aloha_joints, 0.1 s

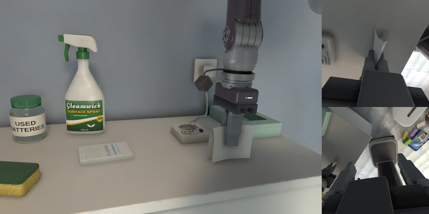R joints -36 27 32 80 0 41 36, 409 62 1033, 0 0 -100, 0 -100 0, 94. L joints 30 54 33 103 4 -11 -78, 299 330 814, 0 1 -100, -71 -71 -1, 9. Torso joints 822. Camera -251 217 1030, 85 45 -26, 47 -88 3
[0.523, 0.947, 0.578, 1.802, 0.064, -0.195, -1.369, 0.09, -0.623, 0.468, 0.558, 1.404, -0.001, 0.712, 0.623, 1.00, 0.822]

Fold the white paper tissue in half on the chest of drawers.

[0.518, 0.934, 0.592, 1.816, 0.075, -0.239, -1.361, 0.10, -0.623, 0.468, 0.558, 1.405, 0.000, 0.712, 0.623, 1.00, 0.822]
